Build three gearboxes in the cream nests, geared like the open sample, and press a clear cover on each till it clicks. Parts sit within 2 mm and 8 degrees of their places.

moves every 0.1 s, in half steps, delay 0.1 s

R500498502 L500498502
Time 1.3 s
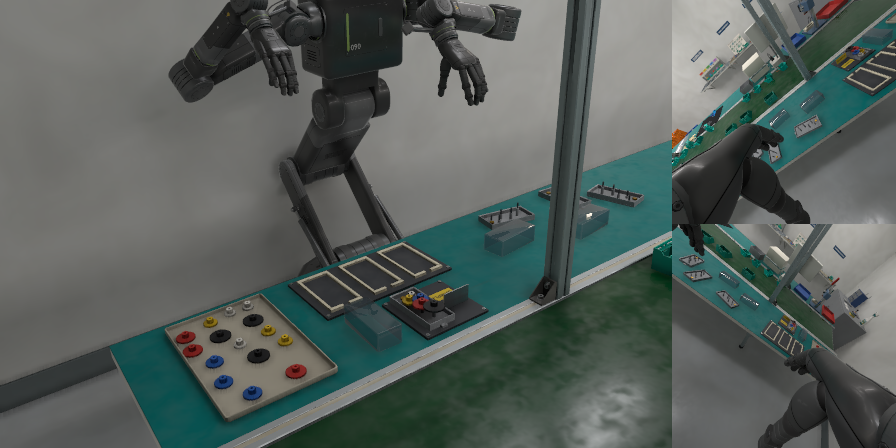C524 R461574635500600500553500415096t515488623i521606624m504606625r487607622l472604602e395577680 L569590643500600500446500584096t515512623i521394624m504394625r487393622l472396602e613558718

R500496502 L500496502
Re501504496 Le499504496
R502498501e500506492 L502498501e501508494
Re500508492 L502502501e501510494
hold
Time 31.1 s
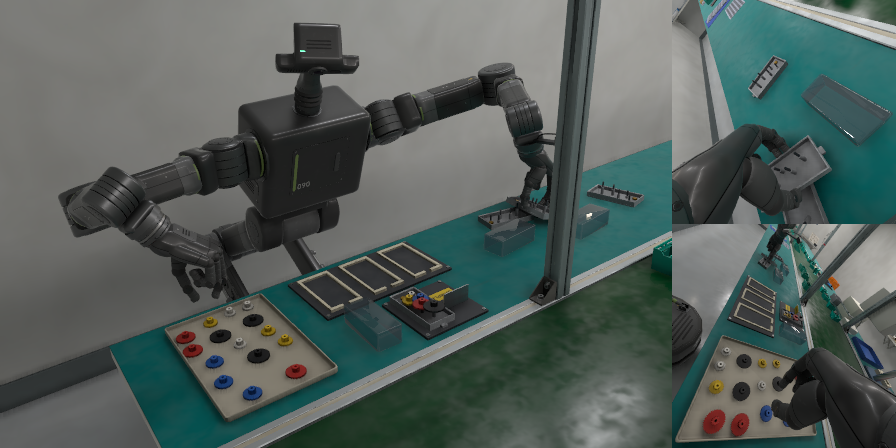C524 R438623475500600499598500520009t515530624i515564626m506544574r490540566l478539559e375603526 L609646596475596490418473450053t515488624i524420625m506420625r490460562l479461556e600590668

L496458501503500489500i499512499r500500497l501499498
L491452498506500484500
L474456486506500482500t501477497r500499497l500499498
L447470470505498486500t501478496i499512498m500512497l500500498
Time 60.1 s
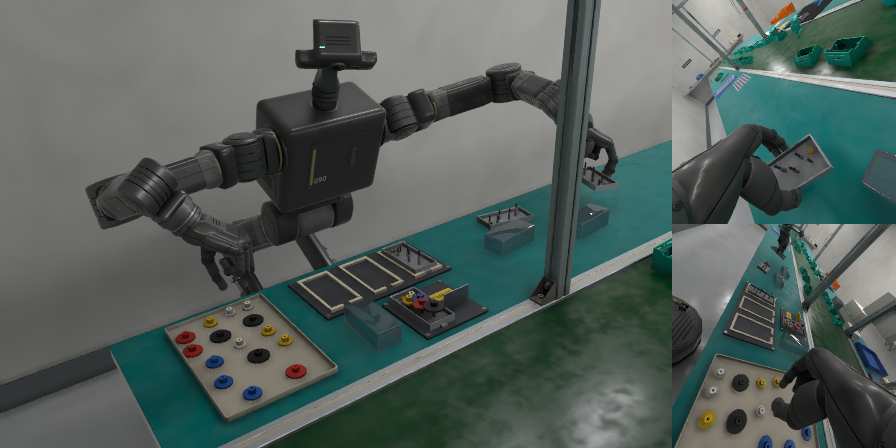C524 R448623483500600499598500520009t515530624i515564626m506544574r490540566l478539559e385603533 L645635608500600501401501484052t515487624i523420625m506420625r490459557l478458551e609593683

L403500448500556502500
L403498448500556502500e501490489
L401498448499556502500e501484487
L401498448499556502500e502480483
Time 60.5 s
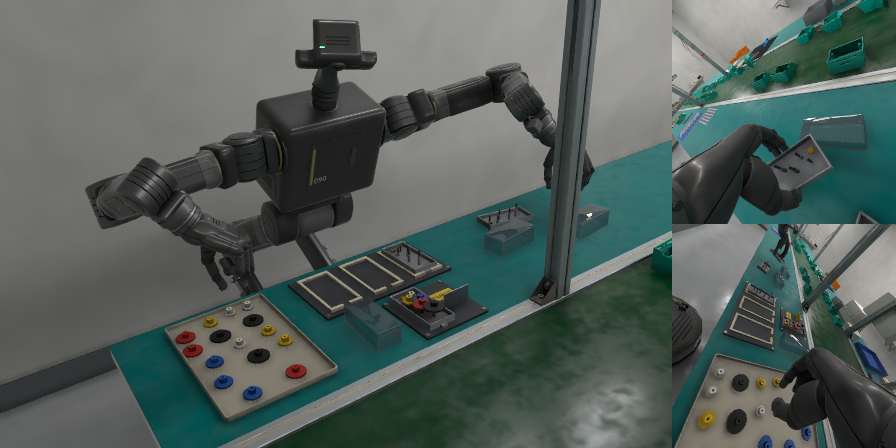C524 R448623483500600499598500520009t515530624i515564626m506544574r490540566l478539559e385603533 L624635597500600501403500525052t515487624i523420625m506420625r490458556l478458551e609593682

L403498450500556500500
L403498450500556500500
L403498448499556502500
L403498450499556502500e502474458
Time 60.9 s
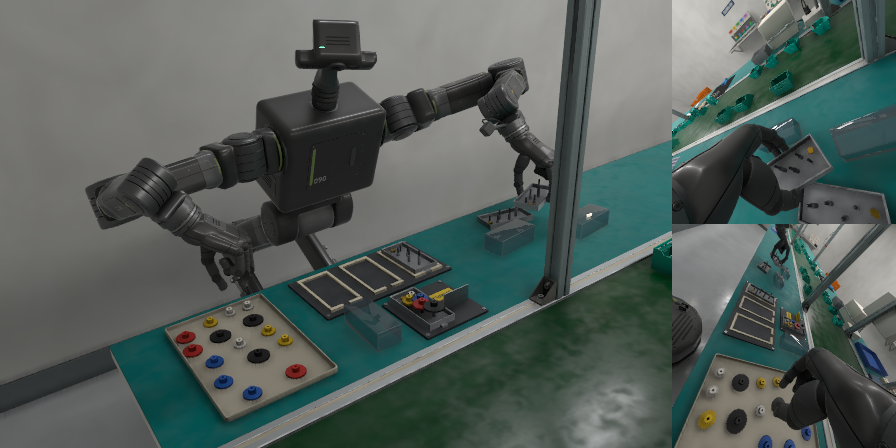C524 R448623483500600499598500520009t515530624i515564626m506544574r490540566l478539559e385603533 L604635585501600501421500561052t515487624i523420625m506420625r490458556l478458551e609589677

L403498450499558502500
L403498450500556500500
L403500448500556502500
L403498448499556502500e496474435
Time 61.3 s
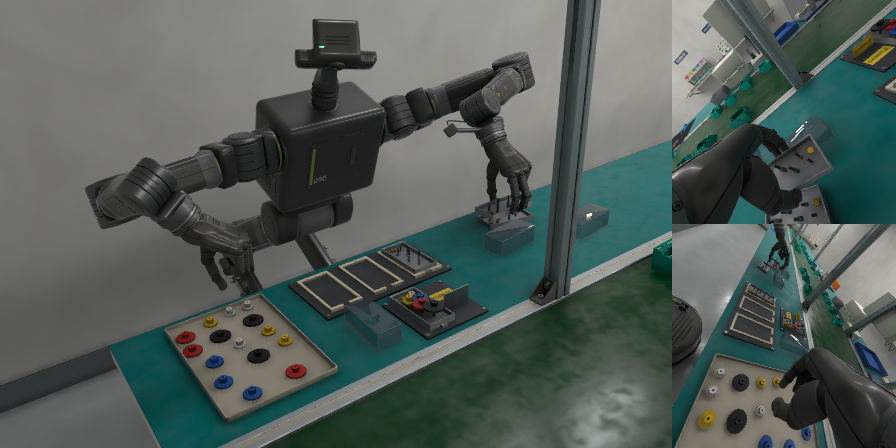C524 R448623483500600499598500520009t515530624i515564626m506544574r490540566l478539559e385603534 L584635574501600501452500588052t515487624i523420625m506420625r490458556l478458551e610584667

L403496448499556502500e493474430
L405496449498556500500e490478426
L403498448499556502500e489486420
L405498447499556502500e483490416
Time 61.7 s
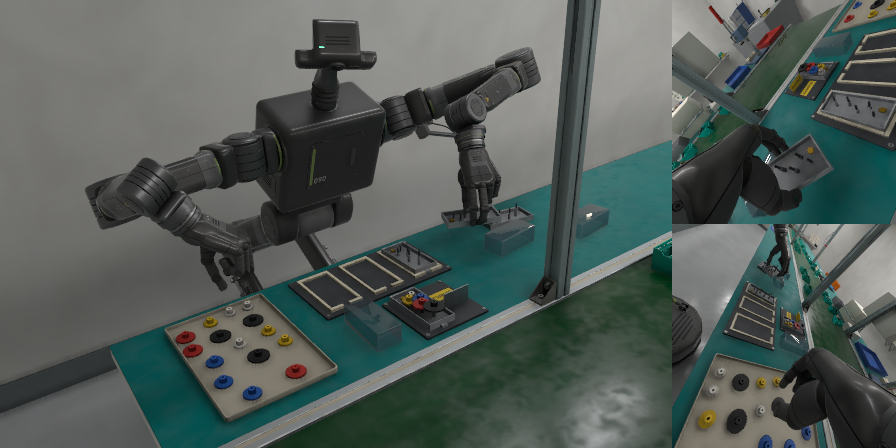C524 R448623483500600499598500520009t515530624i515564626m506544574r490540566l478539559e385603534 L563635563501600501492499600052t515487624i523420625m506420625r490458556l478458551e609578652

L403498448499556502500e478490413
L403498448498556500500
L403498450498556500500
L403498450500556500500
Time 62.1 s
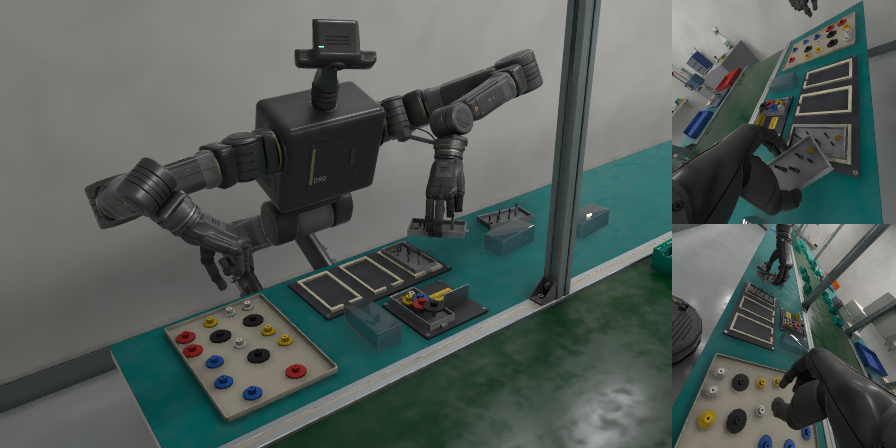C524 R448623483500600499598500520009t515530624i515564626m506544574r490540566l478539559e385603534 L543635551501600500532499595052t515487624i523420625m506420625r490458556l478458551e605576634

L403498448500558502500
L405498449499556502500e452524405
L405498449499556502500
L410502454498550500500
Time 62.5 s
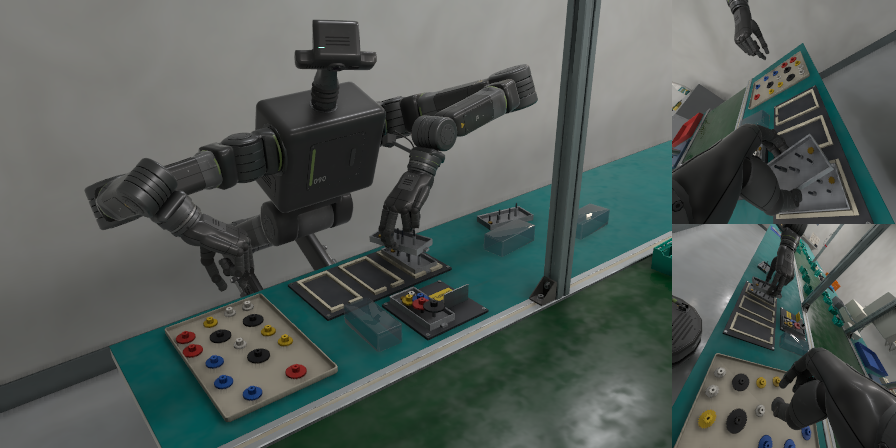C524 R448623483500600499598500520009t515530624i515564626m506544574r490540566l478539559e385603534 L523635540500600501567499574052t515487624i523420625m506420625r490458556l478458551e597580614

L427518464498538500500
L449534476498524500500
L472536486
L488530495498502500500
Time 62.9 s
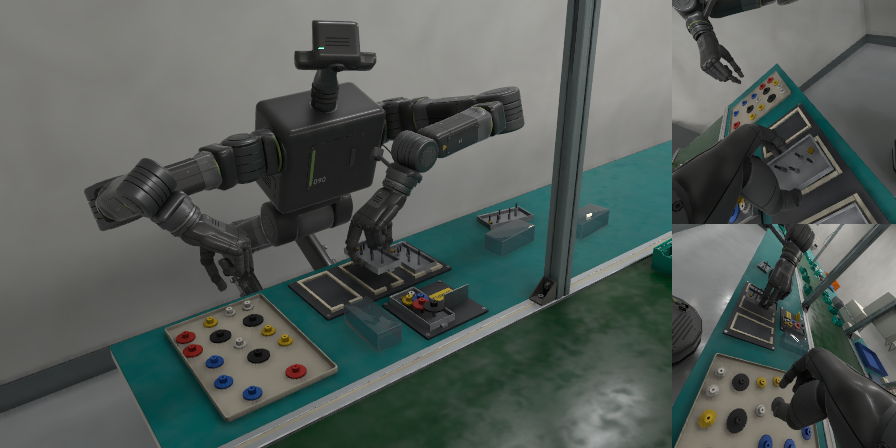C524 R448623483500600499598500520009t515530624i515564626m506544574r490540566l478539559e385603533 L509640532500600501583499555052t515487624i523420625m506420625r490458556l478458551e587588598

L496518499e495504495
hold
hold
hold
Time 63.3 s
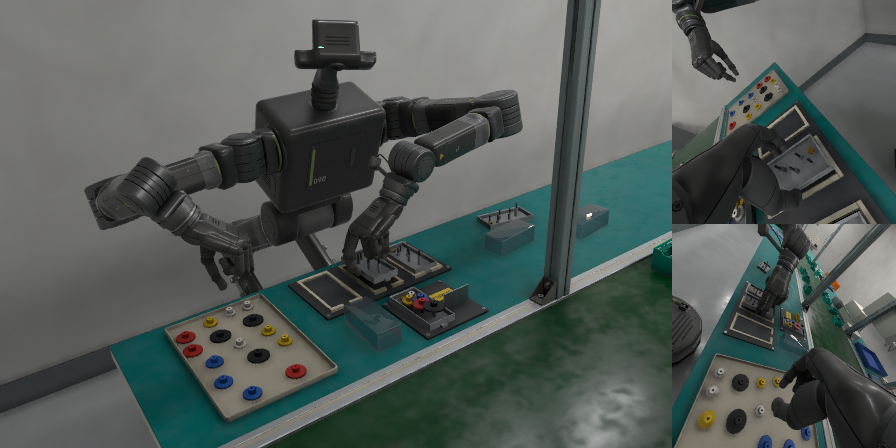C524 R448623483500600499598500520009t515530624i515564626m506544574r490540566l478539559e385603534 L508644531500600500583500555052t515487624i523420625m506420625r490458556l478458551e585589597

hold
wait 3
L503498503
hold
hold
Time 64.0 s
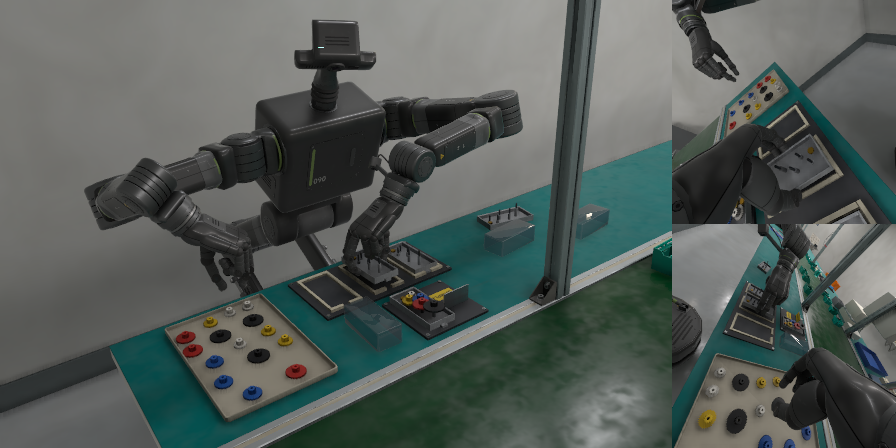C524 R448623483500600499598500520009t515530624i515564626m506544574r490540566l478539559e385603534 L508644531500600500583500555052t515487624i523420625m506420625r490458556l478458551e585590597

hold
hold
L500500502
hold
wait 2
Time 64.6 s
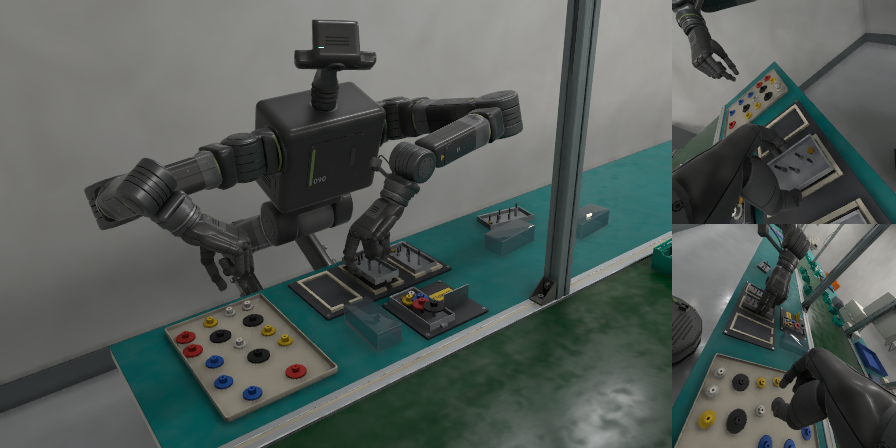C524 R448623483500600499598500520009t515530624i515564626m506544574r490540566l478539559e385603534 L508644531500600500583500555052t515487624i523420625m506420625r490458556l478458551e585590597

L500502502500502500500t500477496m500511497r500499500
L500506500502504501500
L500510500
L500512502
L501510504
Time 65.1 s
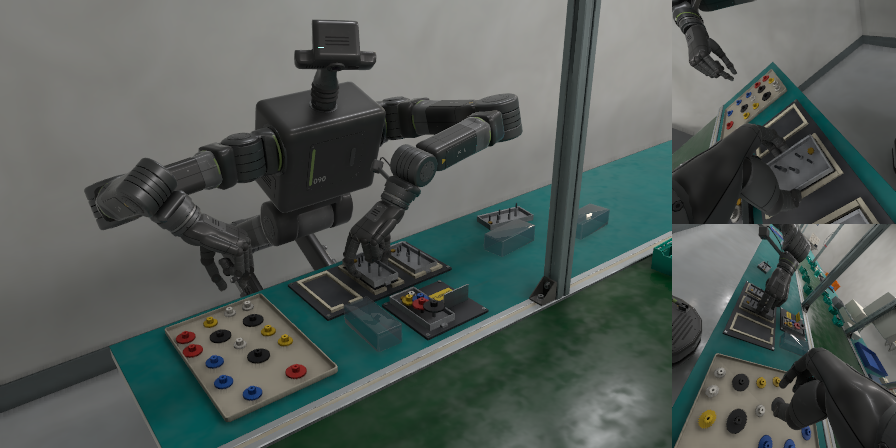C524 R448623483500600499598500520009t515530624i515564626m506544574r490540566l478539559e385603534 L508646531499600501584500554052t514487624i523420625m506420625r490457556l478458551e585592596

L501506504t501483497i500508499m500509498
Lt500494500i500503500m500503500
Lt500501500i500499500m500499500
Lt500501500i500498500m500498500
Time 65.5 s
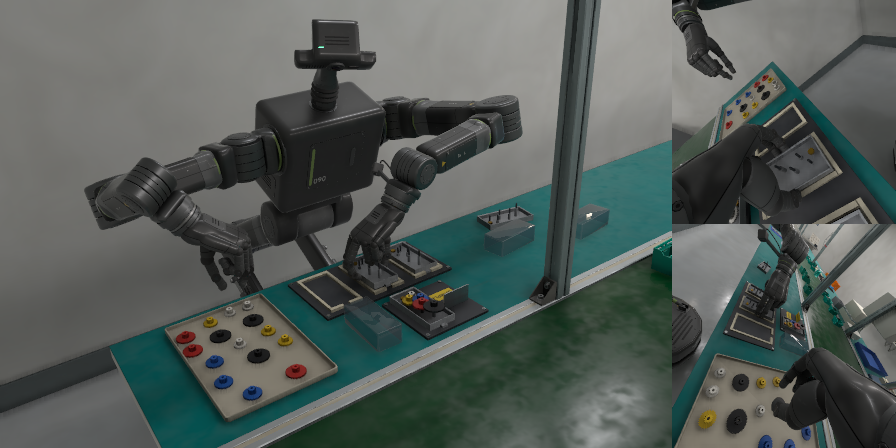C524 R448623483500600499598500520009t515530624i515564626m506544574r490540566l478539559e385603534 L508647531499600501584500554053t515488624i524420625m506420625r490457556l478458551e585593596

Lt500501500i500497500m500497500
L500504502t499501500i500497500m500497500
Lt500504500i500494500m500494501r500501501l500501501
Li500496500m500493501r500502504l500502504
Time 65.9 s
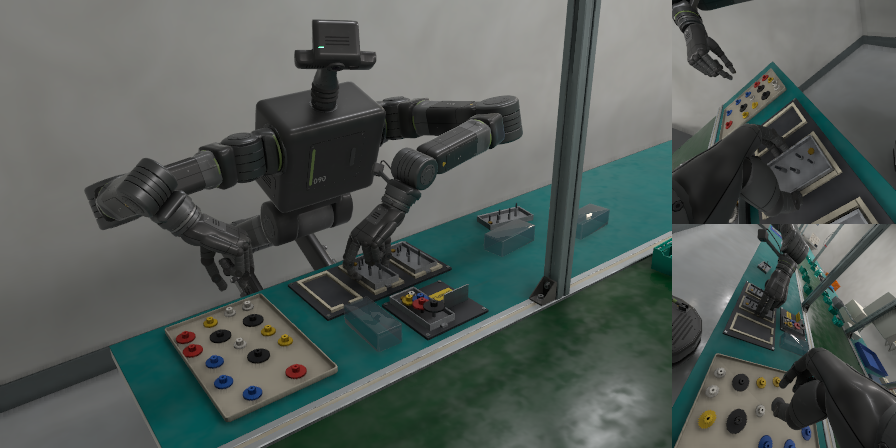C524 R448623483500600499598500520009t515530624i515564626m506544574r490540566l478539559e385603534 L508647531499600501584501554057t515491624i524417625m506419624r490457556l478458551e586593596

Lm500492502r500501503l500501503
Lt500501500m500491502r500501507l501502503
L501500504t500499500m501491502l501501504
L499488504m501496501l501501504
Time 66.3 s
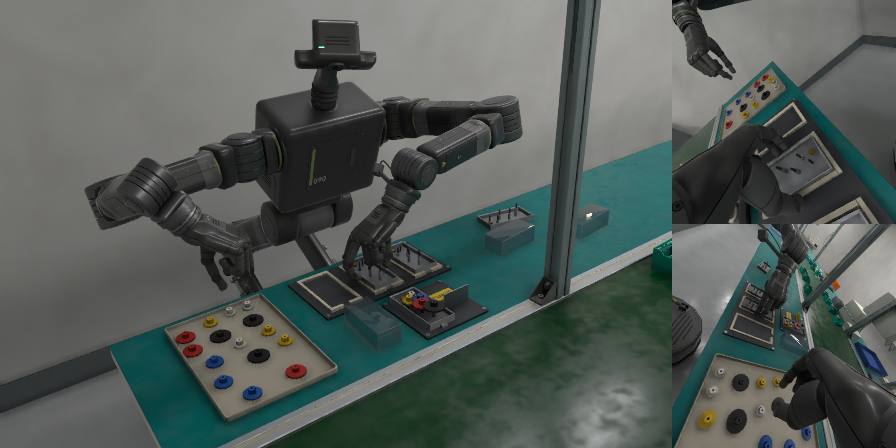C524 R448623483500600499598500520009t515530624i515564626m506544574r490540566l478539559e385603534 L508647531499600501584500554065t515494624i524414625m506414625r490459560l478460555e585593596

L499466504t500497500i500502500m500501499r500500503l501500504
L500442502t501491500i500505500m500506499r500500501l500500501
L502430501498500499500t501491500r500500498l500499498e495466505
L500436502t500502500i500499500m500502500r500500501l500500501e493466504
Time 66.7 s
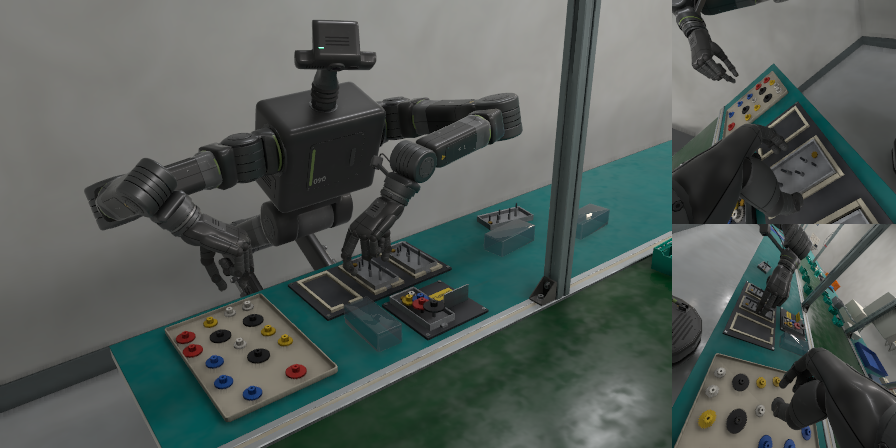C524 R448623483500600499598500520009t515530624i515564626m506544574r490540566l478539559e385603534 L508642531500600501584500554062t515491624i524415625m506411625r490459565l479461559e585590596

L500454502
L500476502i500496500r500500502l500500502
hold
hold
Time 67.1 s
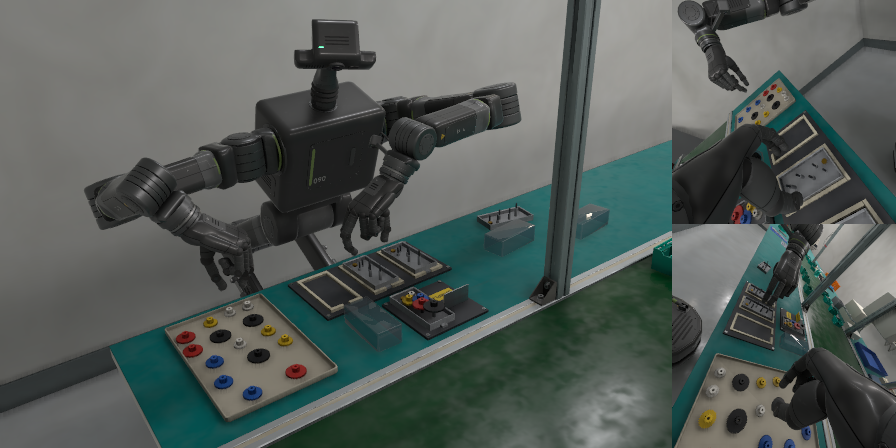C524 R448623483500600499598500520009t515530624i515564626m506544574r490540566l478539559e385603534 L508632531500600500584500554063t515492624i524415625m506414625r490459566l478461560e584585597

Ll501500500
B500499500
B500493500
B500480500
B500466500
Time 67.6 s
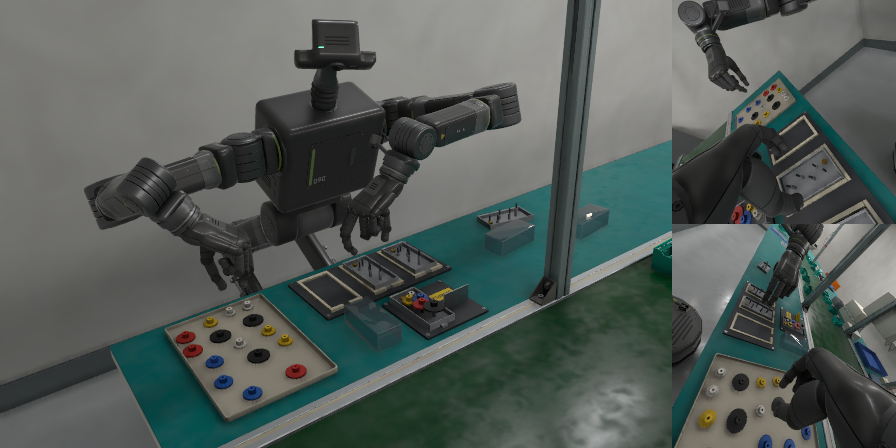C524 R448623482500600499598500520009t515530624i515564626m506544574r490540566l478539559e384603533 L508632531500600500584500554064t515493624i524414625m506414625r490459566l479461560e584585597

B500455500
B500449499
B500446499
B500450500
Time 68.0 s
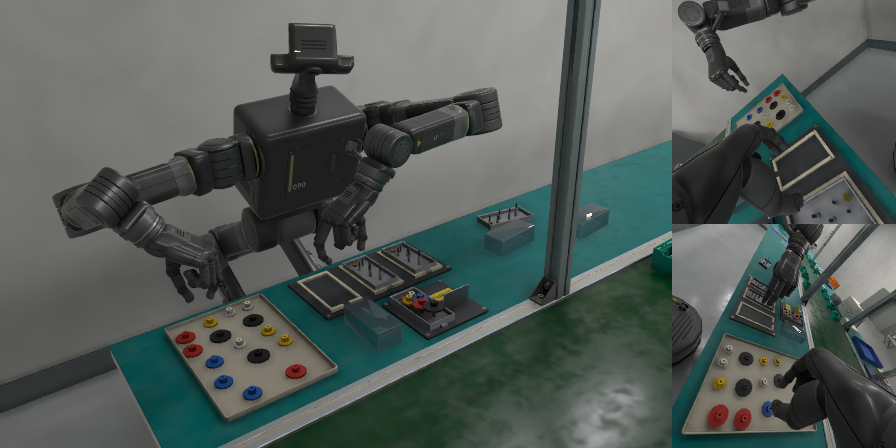C524 R433623473500600499598500520009t515530624i515564626m506544574r490540566l478539559e370603524 L493632521500600500584500554064t515493624i524414625m506414625r490459566l479461560e569585587

B500458500
B500468500
B501483500
hold
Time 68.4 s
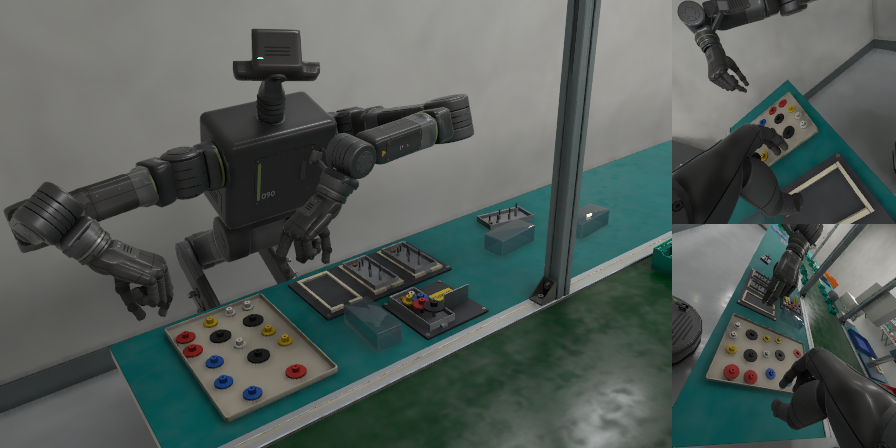C524 R417623463501600500598500520009t515530624i515564626m506544574r490540566l478539559e354603514 L477632511500600500584500554064t515493624i524414625m506414625r490459566l479461560e554585578

hold
hold
hold
hold
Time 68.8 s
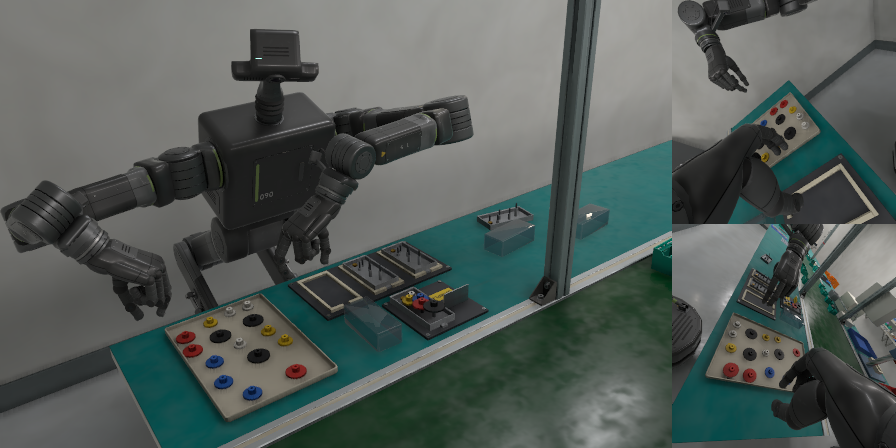C524 R418623462500600499598500520009t515530624i515564626m506544574r490540566l478539559e354603513 L478632511500600500584500554064t515493624i524414625m506414625r490459566l479461560e554585577

hold
hold
hold
hold
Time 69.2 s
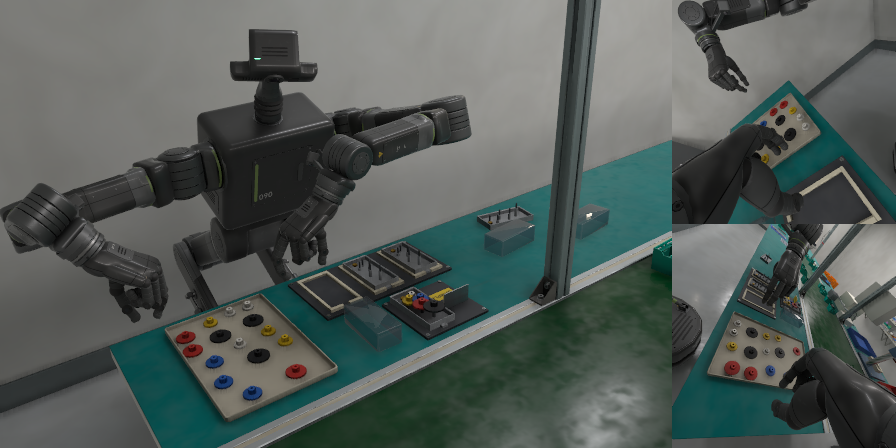C524 R417623462500600500598500520009t515530624i515564626m506544574r490540566l478539559e354603513 L477632510500600500584500554064t515493624i524414625m506414625r490459566l479461560e553585577

hold
L518498516500494500500
L541498531500484500500
L570498549500474500500
